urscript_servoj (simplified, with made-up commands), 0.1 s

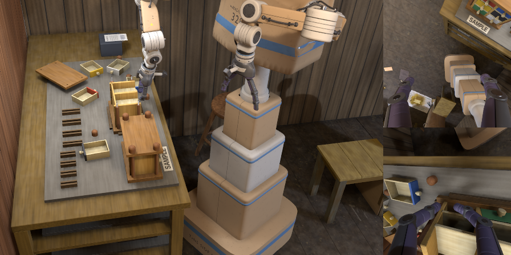R joints 87 21 -125 88 -71 -9 99, 383 -318 81, 1 -31 -95, 51 82 -26, 24, tips 0 -20 146, 0 20 147. L joints 115 26 -100 110 -84 21 -97, 360 196 322, 0 0 -100, 0 -100 0, 126, tips 0 75 146, 0 -74 147. Torso joints 650. Base. Camera 1421 1021 1205, -56 -56 -61, -73 69 4
right: servoj([1.5165, 0.3729, -2.1763, 1.5312, -1.2314, -0.1657, 1.7298])
right: rq_move(207)
right: set_thumb([0.000, -0.020, 0.146])
right: set_index([0.000, 0.020, 0.147])
left: servoj([2.0095, 0.4607, -1.7428, 1.9200, -1.4601, 0.3730, -1.6944])
left: rq_move(0)
left: set_thumb([0.000, 0.075, 0.146])
left: set_index([0.000, -0.074, 0.147])
set_torso([0.650])
set_base([0.000, 0.000, 0.0000])

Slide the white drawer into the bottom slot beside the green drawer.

right: servoj([1.5510, 0.5415, -2.2270, 1.7248, -1.2068, -0.2432, 1.7529])
right: rq_move(206)
right: set_index([0.000, 0.021, 0.146])
left: servoj([2.0095, 0.4597, -1.7433, 1.9195, -1.4605, 0.3727, -1.6944])
set_base([0.000, 0.000, -0.0001])
